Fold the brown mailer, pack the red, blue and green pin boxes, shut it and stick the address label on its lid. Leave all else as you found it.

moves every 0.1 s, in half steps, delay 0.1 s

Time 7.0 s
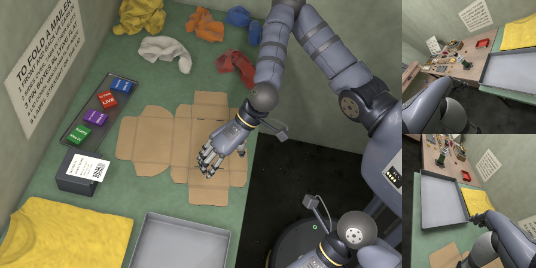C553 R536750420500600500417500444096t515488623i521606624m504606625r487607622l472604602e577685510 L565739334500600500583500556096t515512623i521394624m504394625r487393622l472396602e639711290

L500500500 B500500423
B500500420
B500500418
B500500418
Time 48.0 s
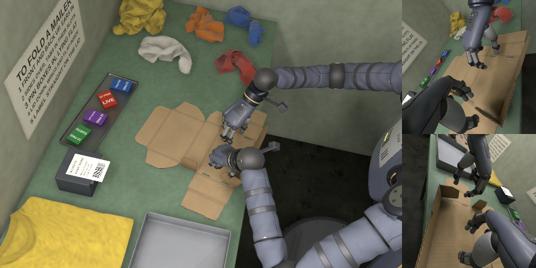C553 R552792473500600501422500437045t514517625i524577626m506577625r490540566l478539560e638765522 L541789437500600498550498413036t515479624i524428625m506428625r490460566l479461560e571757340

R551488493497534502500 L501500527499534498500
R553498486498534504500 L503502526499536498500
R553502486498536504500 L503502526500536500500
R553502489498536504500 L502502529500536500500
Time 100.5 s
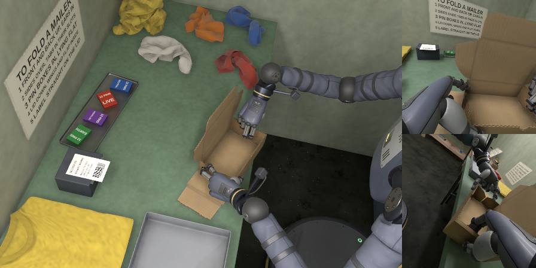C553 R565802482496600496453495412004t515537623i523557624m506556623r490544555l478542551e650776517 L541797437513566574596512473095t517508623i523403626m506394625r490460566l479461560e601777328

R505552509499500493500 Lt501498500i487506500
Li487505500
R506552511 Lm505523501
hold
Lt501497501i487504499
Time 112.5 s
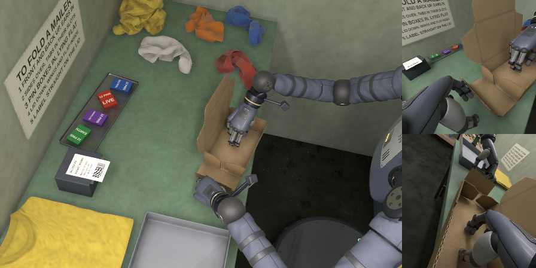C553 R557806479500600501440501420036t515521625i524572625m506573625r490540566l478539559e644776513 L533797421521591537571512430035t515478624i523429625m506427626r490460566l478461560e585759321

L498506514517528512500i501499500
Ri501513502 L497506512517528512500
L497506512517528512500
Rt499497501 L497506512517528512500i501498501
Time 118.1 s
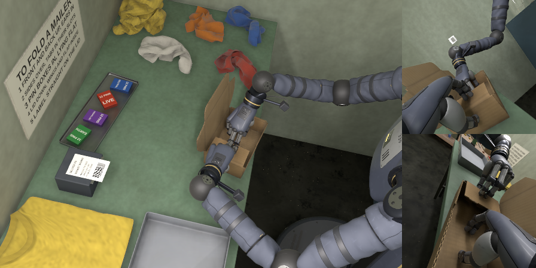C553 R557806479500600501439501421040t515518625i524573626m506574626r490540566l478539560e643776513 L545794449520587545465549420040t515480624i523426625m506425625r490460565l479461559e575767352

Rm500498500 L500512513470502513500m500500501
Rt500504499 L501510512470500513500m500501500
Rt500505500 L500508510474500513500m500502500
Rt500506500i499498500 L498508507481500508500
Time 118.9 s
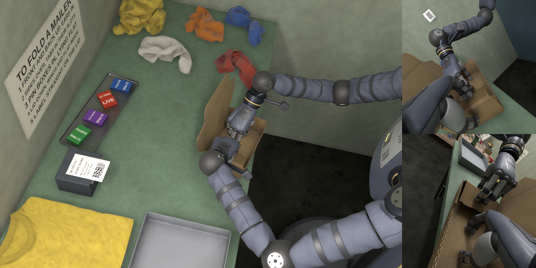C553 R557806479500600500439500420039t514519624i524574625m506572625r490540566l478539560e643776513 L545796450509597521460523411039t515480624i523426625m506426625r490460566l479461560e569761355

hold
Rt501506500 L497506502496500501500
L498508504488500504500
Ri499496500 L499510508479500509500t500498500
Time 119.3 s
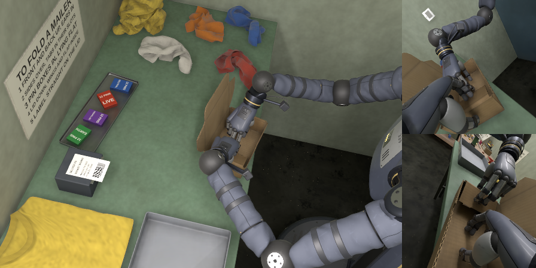C553 R557806479500600500439500421035t515523624i524573625m506572625r490540566l478539560e644777513 L545796450508598519460521411039t515480624i523426625m506426625r490460566l479461560e569761355

Rt500503500 L500512510476500511500t500494499i500502500m500503499r500500499l500500499
Rt500501500 L499512508476500511500t500493499i500503500m500504499r500500497l500500497
Ri500495500 L497514502482500506500
Rt501500500m501500500 L494514499491500502500t501494499i500502500m500503500r500499498
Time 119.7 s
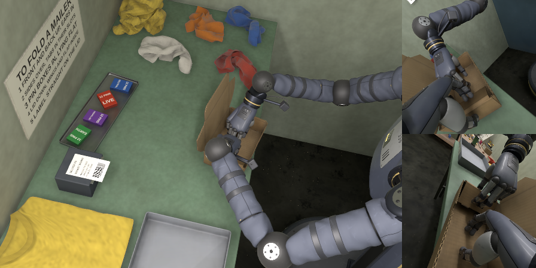C553 R557806479500600500439500420033t515524624i523573625m506571625r490540566l478539560e643776513 L545797450500600502459502409035t515478624i523428625m506428624r490460564l479461558e566758359

Rt500499500 L496512498t501493499i500502500m500503500
Rm500501500 L495510497502500499500i500503500m500503500
Rt500499500i499495500 L493510495503500498500t500494499m500504499
Rt500498501m500502501 L493508495505500496500t500494499i500504499m500505499l500499499
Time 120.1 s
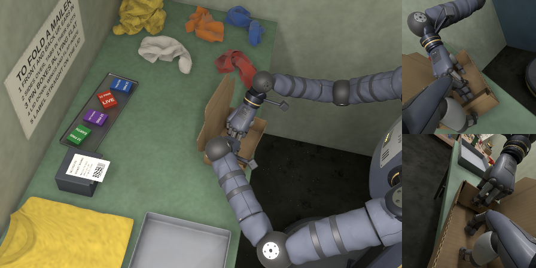C553 R557806478500600500439500421033t515524624i524573625m507571625r490540566l478539560e643777513 L545799449500600501459501409027t515473623i524431625m506430625r490459563l478461557e566758358

L493508498508502497500t500493499i499505499m500506499r500500499
Rt500497501 L494506499509502495500t501493499i499505499
L493504498509502495500t501492499i499506499m500506499
Ri499495500m500502501 L493504498509502495500t501491498i500506499m500506498
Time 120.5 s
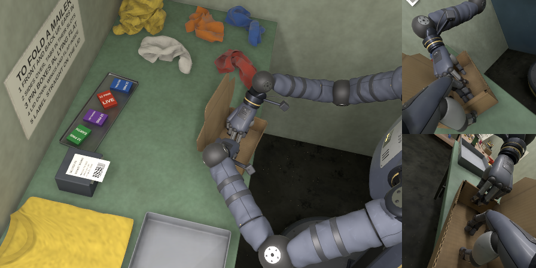C553 R557806478500600500439500421033t515524624i524573625m507571625r490540566l478539560e643777513 L545799448503600507458507409022t515470623i523433625m506433625r490459562l478460556e567759357

Rt500496501 L494504499508502494500t501490498i500507499m500507498r500500499l501500499
Rt500495501i500495500 L494504499508504494500t501489497i500507498m500508497
Ri500495500m500503501 L496504501511504494500t501489497i499507498
Rt500495500m500503500 L496504501509502495500t501488496i499507498m499507498r499500499
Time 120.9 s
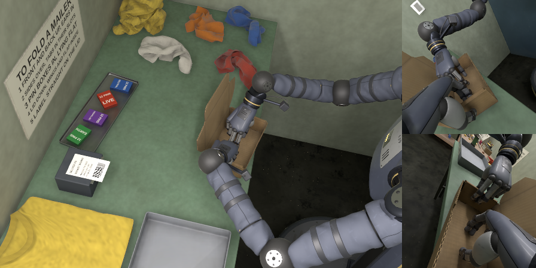C553 R557806478500600500439500421033t515523624i524572626m506571625r490540566l478539560e643777513 L544800448506599513456515411014t516466623i523437624m507438624r490459561l479460555e568760356

Rt500494500 L496504501509502495500t501487496i499507498
Rm500503500 L495502504506502495500t501487496i499507498m499507498r500499499l500499499
L497502505505502496500t501486496i499508498m500508497r500499499
Lt501485495i499509498r500499499
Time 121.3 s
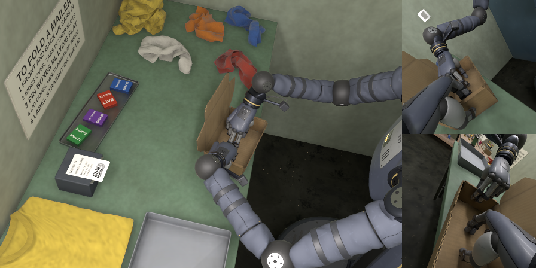C553 R556806478500600500439500421035t515522624i524571625m506574625r490540566l478539560e643777512 L544800447510598519456521413010t516464622i523439624m506440624r490459560l479459554e570762355

Lt501483494i499509497m500508496r500500499l500500499
Ri500497500 Lt501481493i499509497m500509496r500500499
Rm500500501 Lt501480493i499509497
Rt499495501i500498500 L498502507t501480492i499509497m499508497r500499499
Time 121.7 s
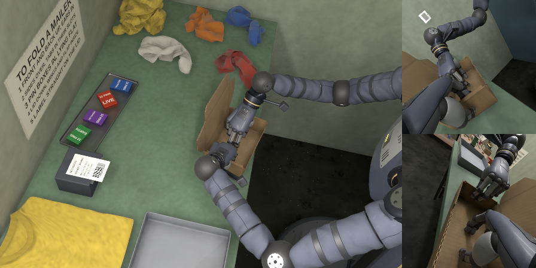C553 R556806478500600500439500421036t515522624i524571625m506574625r490540566l478539560e643777512 L544800447510597520455522413005t515462623i523442624m506443623r490458558l478459553e570762355

Lt501479491m499509496
Lt502478491i498510496m499510496l500500499
Ri500499500m499499501 L498504507498500501500t502477490i498511496m499510495r500500499
L499506508489500506500t501479491i499510496m499509496r500500498l500499499
Rt499495502 L499508508482500509500t501482493i499508497m500508496l500499499
L498512507477500510500t501485494i499507497m500507497
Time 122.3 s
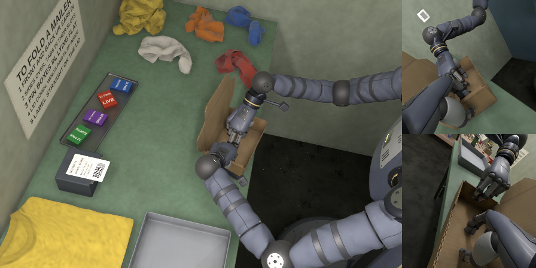C553 R556806478500600500439500421035t515522624i523571625m506574625r490540566l478539560e643777512 L544800447508598517455519413004t515462623i523442624m506443624r490458557l478459552e569761355

Rt500494501i500499500m500498500 L498518504479500509500t500486494m500506497
Rm500497500 L497524502487500505500t500487495i499506498m499505498
Rt500492501i500499500 L496530498492500503500r499499499
Rt500492501i500500501m501496500 L495536497t500488496i499505499
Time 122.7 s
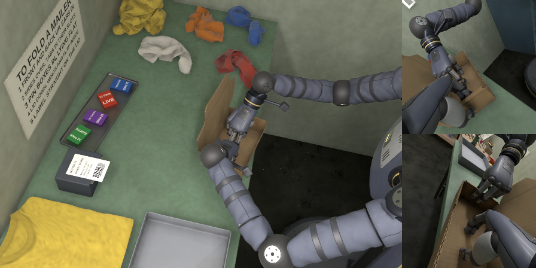C553 R557806478500600501439501420035t515523625i524571625m506575625r490540566l478539560e643776512 L544800447502600505454505411004t515462622i523442624m506443623r490458556l478458551e567759358

L493540495t502487495l501500499
Rt500491501m501496501 L493538495i499505498m500505498
Rm500499500 L492544493t502488496
Ri500499500m500501500 L492548493
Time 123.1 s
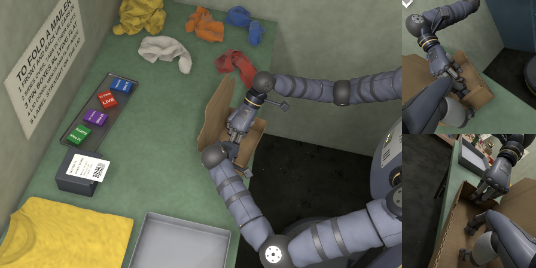C553 R557806478500600501439500421035t515522625i523572626m507571626r490540566l478539560e643776512 L544802447500600505454505411004t515461622i523442624m506442623r489456555l478458551e568759357

L491550492
Rt501494500
Rm500501500
Rt501496500
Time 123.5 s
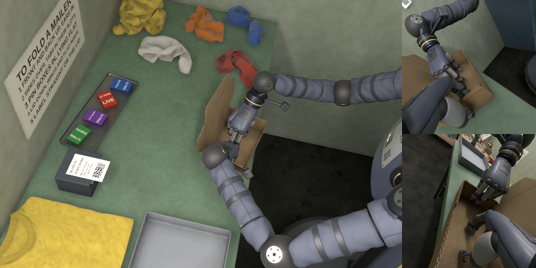C553 R557806479500600501439501421038t514519625i523574626m507571625r490540566l478539560e643776512 L544802447499600506453504412005t516462622i523442624m506443623r489456555l478458550e568759357

hold
Rt501499500i501497500m499502500
hold
Rt501500501
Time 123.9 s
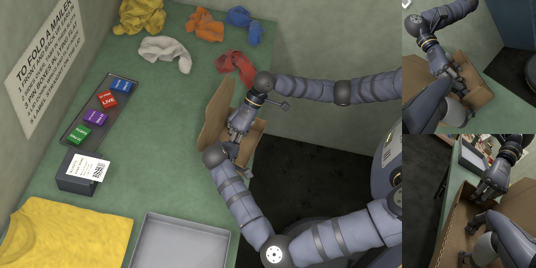C553 R557806479500600500439500421040t515517624i523574625m506572625r490540566l478539560e644777513 L544802447498600506453504412005t516462622i523442624m506443623r489456555l478458550e568759357

Rt501501501i501496500
R502536506t501502501 Lt501485494i499506498m500506498l500500501
R501528504t501502500i501495500m501499500 L494540492t503475488i499511496m499511495r500501501
R500518503 L493530495t503472486i498513495m499512494
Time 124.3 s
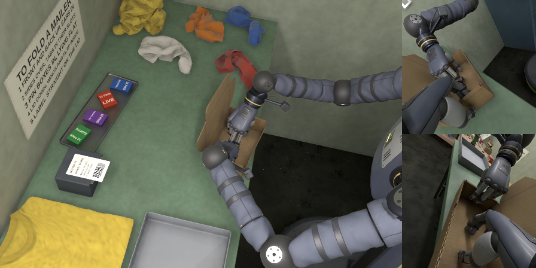C553 R557806479500600501439501421040t515518625i524574625m506573625r490540566l478539560e643776513 L544802447498600506453504412005t516462622i523442624m506443623r489456555l478458550e568759357

R500496500502502496500t501503499 L496518498t504472486e498496501
R502472496500508497500i500495499 L497508500i498513495m500512494
R499444493498512501500t499501500i499499500 L498506501t504472486r500500501
R501432494498514501500i499502500 L500504503
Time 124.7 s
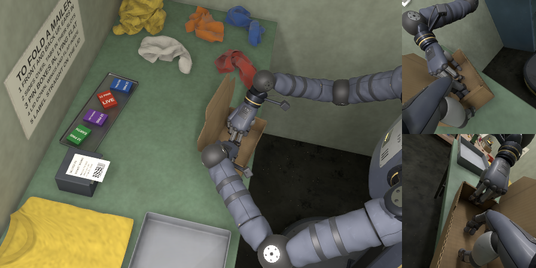C553 R557802478502600501436502423034t516521624i524569625m507572625r490540566l478539560e643776513 L544802447500600504454503411004t516461622i523442624m506443623r489457555l478458551e567758357

R510436500498512501500i500503500 L507504502
R523448507497506502500 L516504500
R544468521497494502500e530502519 L530504499499498498500
R563484535497484502500 L543502499499496498500
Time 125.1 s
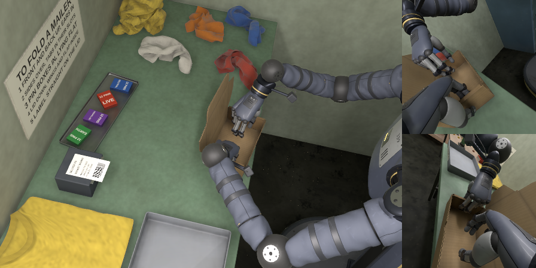C553 R560790478500600499431500428036t515521625i524572625m507572625r490540566l478539560e643774515 L545802447501600503454503411004t516461622i523442624m506443623r490457555l478458551e567759357

R572494543496480501500 L551502501
R574498546496478501500 L553502499500498500500
R571500548496476501500 L554502501500496500500
R566502552496474501500 L554502501
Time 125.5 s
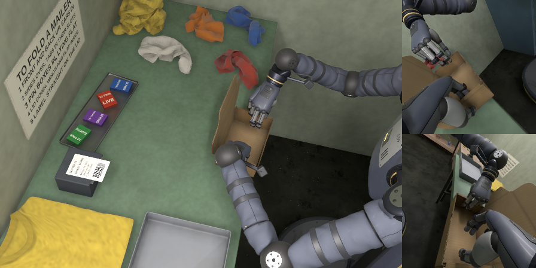C553 R574787487499600497441496419036t515521625i524572625m507572625r490540566l478539560e656774523 L555802448501600503456503410004t516461622i523441624m506443623r490457556l478458551e570761353

R559504550496476501500 L548502500499498498500
R551504542497482502500 L541502501499498498500
R530502525498490501500 L524502501
hold
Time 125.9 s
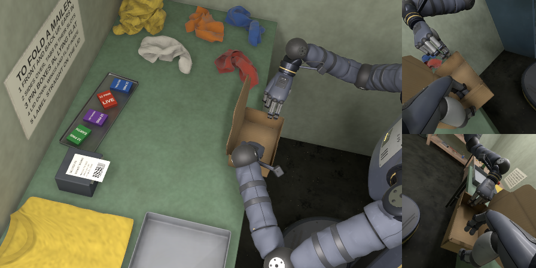C553 R588787498497600493457493410036t515521625i524572625m507572625r490540566l478539560e669771530 L567802448501600503458503409004t517461622i523441624m506443623r490457556l478458551e572763350

hold
hold
L500502500
Li498515494
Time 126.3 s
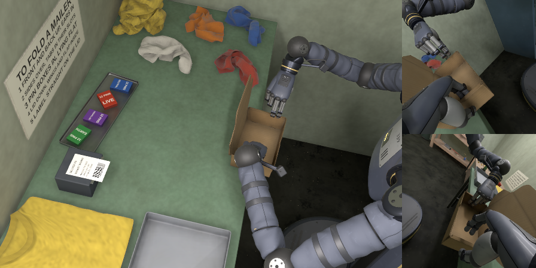C553 R589787498498600493457493410036t515521625i524572625m507572625r490540566l478539560e669771530 L567802448501600503458503409004t517461622i523441624m506443623r490457556l478458551e572763350

hold
R502502499
hold
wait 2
B503500499
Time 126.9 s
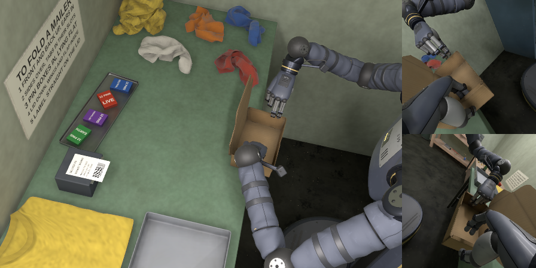C553 R589787498498600493457493410036t515521625i524572625m507572625r490540566l478539560e669771530 L567802448501600503459503409004t517461622i523441624m506443623r490457556l478458551e572763350

B511500500
B524500500
L494504502 B537500501
R492504503 B548500501
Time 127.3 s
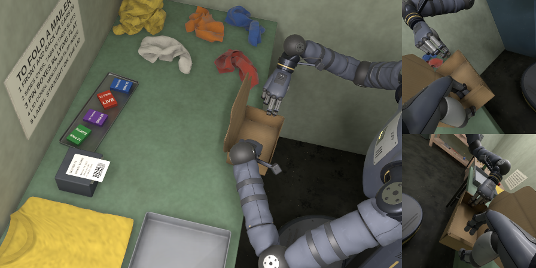C553 R583787501497600493457493410036t515521625i524572625m507572625r490540566l478539560e665771532 L561802450501600503458503409004t517461622i523442624m506443623r490457556l478458551e567763352

B556500501
B560500500
B561500500
B559500501
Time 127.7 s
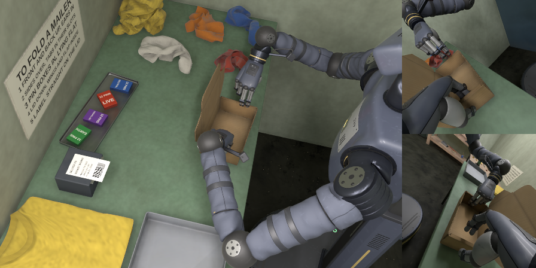C553 R559787510498600493457493410036t515521625i524572625m507572625r490540566l478539560e643771540 L537802460501600503458503409004t517461622i523442624m506443623r490457556l478458551e546763361

B555500501
B547500500
B536500500
B523500500
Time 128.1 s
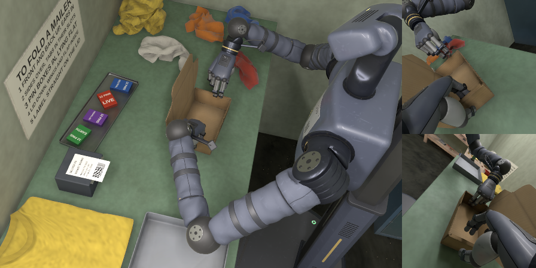C553 R536788519498600493457493410036t515521625i524572625m507572625r490540566l478539560e617771550 L514802469501600503458503409004t517461622i523442624m506443623r490456556l478458551e520763371

B510500501
B502500506
B501500518
B504500533
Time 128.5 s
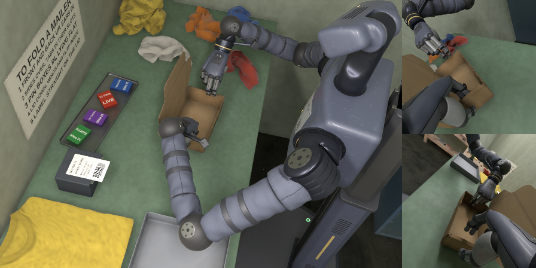C553 R533787519498600493458493409036t515521625i524572625m507572625r490540566l478539560e614771551 L512802468501600503460503409004t517461622i523442624m506443623r490456556l478458551e518763371

B506500546
R493502498 L495502497502498499500 B507500557
R498500497500498500500 B508501566
B509501571
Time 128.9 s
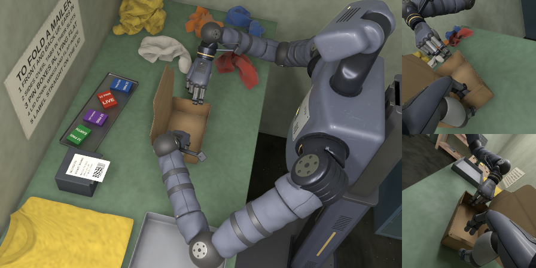C553 R516787503499600492476492403036t515521625i524572625m507572625r490540566l478539560e589771549 L504802450501600504477504403004t517461622i523442624m506443623r490456556l478458551e529763354

B510501573
L500504497 B510501572
B509501569
B508501563
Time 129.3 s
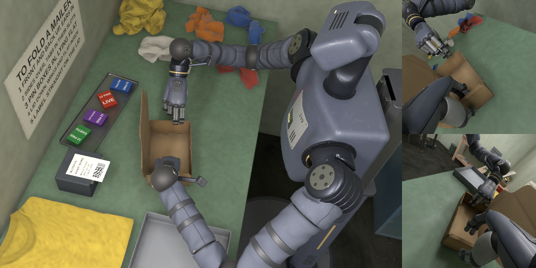C553 R501787483501600493495493400036t515521625i524572625m507572625r490540566l478539560e567771544 L500802429500600504496504400004t517461622i523442624m506443623r490456556l478458551e540763341

L502502499 B507501554
B505500543
B503500530
B502500516
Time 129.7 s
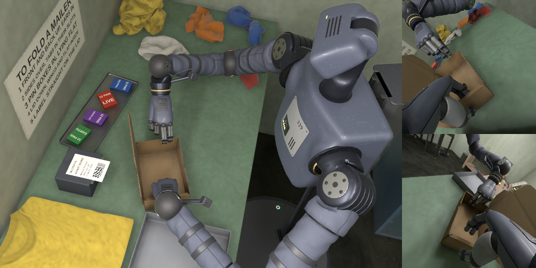C553 R493787466502600493510493401036t515521625i524572625m507572625r490540566l478539560e547771535 L500802411499600504512504401004t517461622i523442624m506443623r490456556l478458551e554763330

R501500504500502500500 L500502503
hold
hold
hold
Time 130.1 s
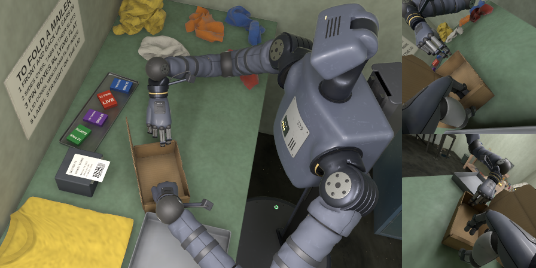C553 R492787464502600493511493401036t515521625i524572625m507572625r490540566l478539560e544771533 L500802410499600504513504401004t517461622i523442624m506443623r490456556l478458551e556764329

hold
R496500501500498500500 L500500500t501479491i498512495m499509496
R492500503500496500500 Lt500493498i499504499m500503499
R488500504500494500500 Lt500501500i500499500m500499500
R488500504500494500500 Lt500502500i500498500m500498500
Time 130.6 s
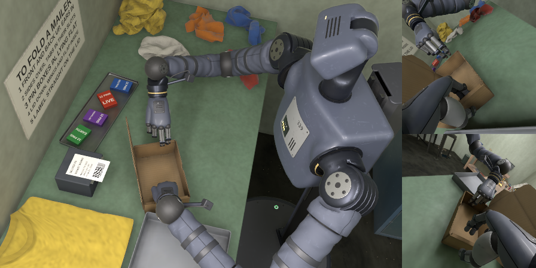C553 R491787465502600493512493401036t515521625i524572625m507572625r490540566l478539560e543771533 L500802410499600504513504401005t516462623i523441624m506443623r490457556l478458551e556763329

R488498504500494500500 L500496500t500503500i500497500m500497500
R487500505501494502500 L500488500t500503500i500496500m500496500
R487502505501494502500 L500470500t499514501i500488500m500488501r500502503l501502502
R488502504500494500500 L500454497500498500500i500490500r500501503l500501503
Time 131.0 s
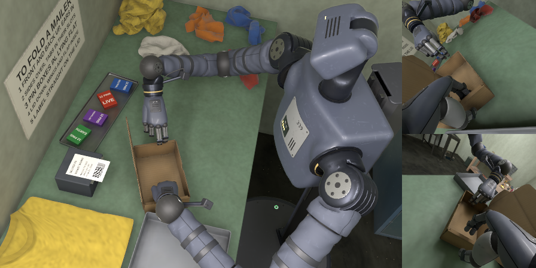C553 R488787466502600493517493402036t515521625i524572625m507572625r490540566l478539560e540770532 L500801410500600504513504401012t516465623i523438625m506440623r490457556l478458551e556763329

R491504505500494500500 L501448492503492500500t499510501m500492501r500502506l501502505
R491506505500494500500 L505454486503488500500i500498501r500501503l501500504
R492508503500494500500 L504472479504486502500r500500502l501500502
R494512502500494503500 L502494473504486502500r500500502l500500502
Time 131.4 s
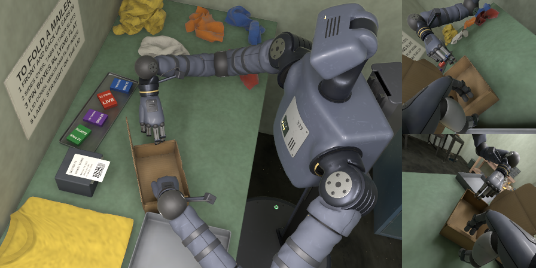C553 R486788467502600493522493403036t515521625i524572625m507572625r490540566l478539560e538769531 L500791408499600505518505402035t515478624i523428625m506429625r490459561l478460556e556760326

R496516501 L501512479503490500500
R498522501500498500500 L501522489502496499500r500500502l500500502
R500528503 L502528496r500500502
R499538506i499501501 L501538494m500499501r500500502l501500501
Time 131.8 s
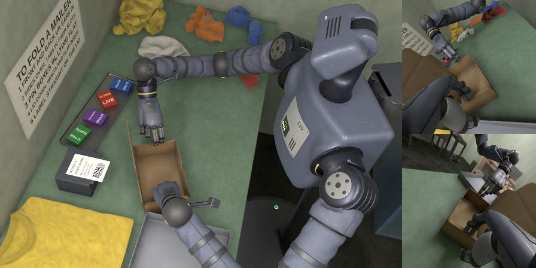C553 R485791467501600492525492403036t515521625i524572625m507572625r490540566l478539560e538769530 L501791404497600508525508404036t515478624i523428626m506428624r490459564l478460558e561760323

R498546507m500501501 L501546494i501500500
R498552507 L501552492r500501501
R498554507 Lm501499503
Ri500501502 L499550493m501498504
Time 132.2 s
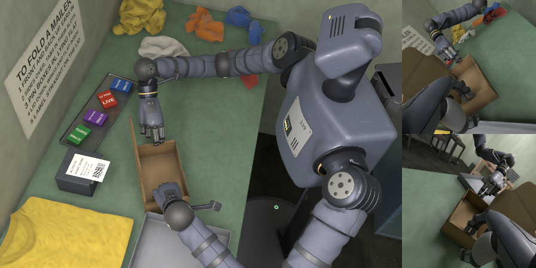C553 R485791467501599489525489404036t515521625i523572624m506572624r490540566l478539560e539770530 L501792404495599511525512404036t515478624i523428625m506428623r490459565l479460559e562761323

Rm500501502 Lm501498505
hold
R495550507i500501503 L499548493
R495542504i501501503 L499538493m501497506
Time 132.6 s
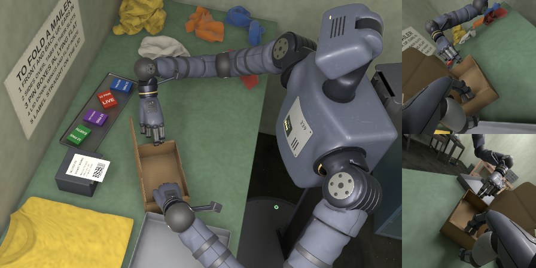C553 R485791467501599488525488404036t515521625i523572625m506572625r490540566l478539560e539770530 L501792404494599512525513404035t515478624i524428625m506429623r490460566l479460559e562762322

R497530502m500501502 L499526496i500499501
R497516502 L498512497i500499501m501496506
R500500503i501501501m500500501 L500498497
R503484513508502501500 L510484490493500495500m500495504
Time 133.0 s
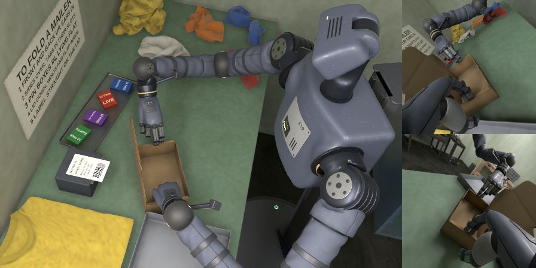C553 R485790467502600491525491404037t515521625i524573627m506574626r490540566l478539560e538769531 L501790404497600509526509404036t515478624i524427626m507428627r490460566l479460559e561761322

R505468529506504501500t500499500i500502499m500501500 L516472485498496497500i500501499
R499466547504514502500t500490500i500510499m500510499 L514468482503488495500m499500498
R490478556502524503500t500488500i500511499m500512499 L508480481507480492500m499503497
R480490562502530503500m500509499 L498490484511472491500m500503497
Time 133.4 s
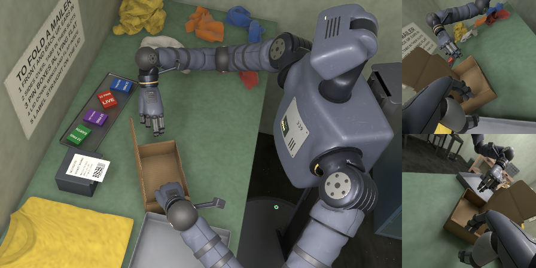C553 R485785475501600494517494402048t515516625i524579626m506579626r490540566l478539560e539767535 L503785400499600510532509406037t515478624i524428625m506425628r490460566l479460559e563758319

R471494563504534502500 L492494486513470490500
R468494563504536502500 L492496486513468490500
R467494562504534502500 L493496485511468491500
R464496558504534502500 L495494484512468493500
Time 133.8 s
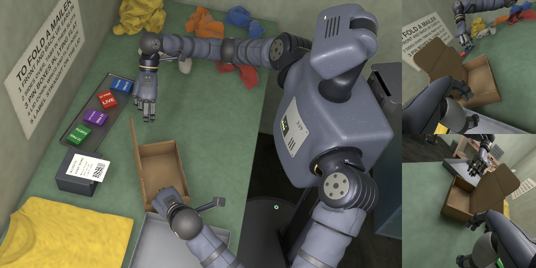C553 R478783489498600496492496400061t515509625i524584626m506585625r490540566l478539560e545763542 L502784398503598519554514417036t515478624i524428625m507428626r490460566l479460559e568759316

R460496556504536502500e511494511 L495494484514468492500
R459496555504536502500e506496508 L495496484513468490500
R457496552504534502500 L495498484513470490500
R451498548504534505500 L495496484514470492500
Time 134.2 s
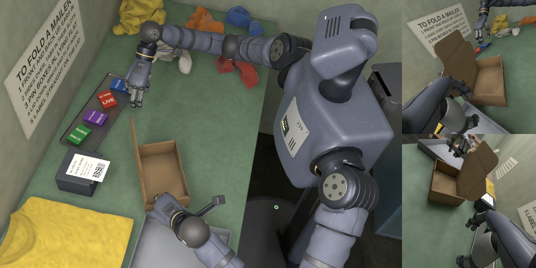C553 R470782501496600499466498406061t515509625i524584626m506585625r490540566l478539560e547761545 L501782394503596529573518434036t515478624i524428625m507428626r490460566l479460559e574759314

R447500546504536505500 L496496485514468492500
R444502542504536502500 L496498482511468491500
R442504536504536502500 L496498482511468491500
R438510528504534502500 L496498482513468490500
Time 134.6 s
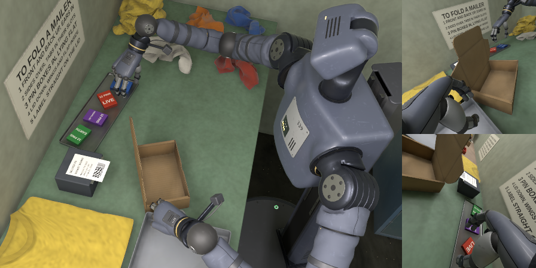C553 R458782511495600503442500419061t515509625i524584626m506585625r490540566l478539560e545760545 L500781391501592539588518455036t515478624i524428625m507428626r490460566l479460559e580760312

R437512524504534505500 L498498484513470490500
R438520515504536505500 L499498486509474493500
R443530509504534502500 L500498490506480495500
R455536505504530502500 L501500494505488496500
